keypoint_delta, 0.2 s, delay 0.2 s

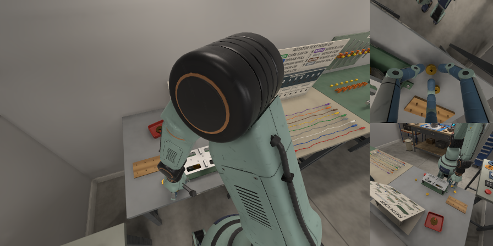R -40 683 200, 0 100 0, -93 0 -38, 33, tips 0 -24 147, 21 12 146, -21 12 147. Base. Camera 715, 0 76 65, 100 0 0

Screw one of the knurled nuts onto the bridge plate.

R500516500477500491525499511t500509500i493495500m509495500 B500500500
